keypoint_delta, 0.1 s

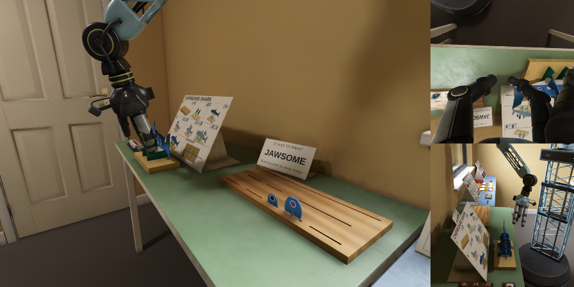R -204 155 608, 18 96 22, -54 -9 84, 21, tips 0 -23 176, 30 124 157, 0 21 178, -30 124 157. Camera 298, -1 25 97, 100 2 0

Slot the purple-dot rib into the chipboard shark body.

R522508447503499492516501489t500500500i500500500m500500500r500500500
